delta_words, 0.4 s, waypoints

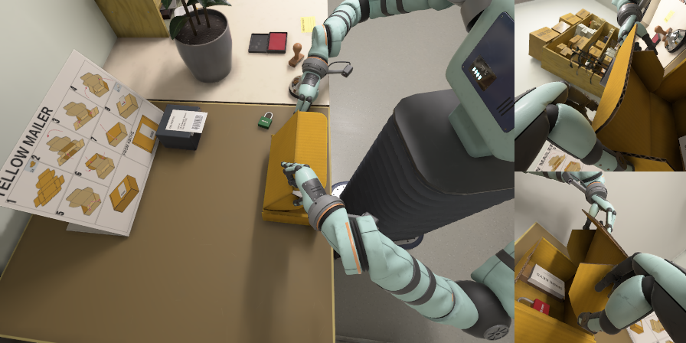R 77 540 409, -22 86 -45, -38 -50 -78, 21, tips 12 15 104, 13 61 105, 6 37 63. L 36 494 211, -40 84 35, 27 48 -84, 52, tips 13 6 104, 13 -80 106, 6 -36 63. Base. Camera 680, -6 90 44, 100 7 0

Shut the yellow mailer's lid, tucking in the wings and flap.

R right 15 down 23 near 2 tipaway 1 ccw 2 tipright 1 open 1t500500500i499503500m500500500 L right 26 down 22 near 2 tipaway 2 tipleft 15 close 15t501495501i500497499m500500501 B500500500
